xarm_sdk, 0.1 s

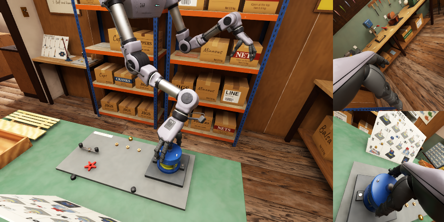R 474 -380 110, 1 0 -100, -22 -98 0, 94, tips 15 -6 124, 26 103 125, 5 102 126, -12 43 56, -28 40 51. L 530 326 354, 0 0 -100, -100 0 0, 96, tips 15 12 123, 26 -105 124, 5 -106 125, -16 -106 122, -40 -102 103. Base. Camera 708 -795 612, -45 71 -55, 83 55 4
right.set_servo_cartesian([473.7, -380.1, 110.5, -179.8, -0.6, -12.4])
right.set_gripper_position(834)
right.move_thumb(14.8, -6.3, 124.3)
right.move_index(25.7, 103.5, 124.9)
right.move_middle(5.0, 102.4, 125.5)
right.move_ring(-11.8, 42.7, 55.8)
right.move_little(-27.7, 40.0, 50.5)
left.set_servo_cartesian([530.4, 325.8, 353.9, -180.0, 0.0, -90.0])
left.set_gripper_position(850)
left.move_thumb(15.0, 12.0, 123.1)
left.move_index(25.9, -105.4, 124.4)
left.move_middle(5.0, -106.2, 125.3)
left.move_ring(-16.1, -106.3, 121.7)
left.move_little(-39.7, -102.0, 103.2)
base.move(0.0, 0.0, 0.0)

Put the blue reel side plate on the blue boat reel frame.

right.set_servo_cartesian([473.8, -380.1, 110.2, -179.8, -0.6, -12.4])
right.set_gripper_position(701)
right.move_thumb(15.6, 15.1, 126.8)
right.move_index(24.7, 91.9, 127.9)
right.move_middle(5.0, 91.7, 126.4)
right.move_ring(-11.7, 42.8, 55.9)
right.move_little(-27.5, 40.1, 50.5)
left.set_servo_cartesian([530.6, 325.7, 354.2, -180.0, 0.0, -90.0])
base.move(-0.1, -0.1, 0.0)
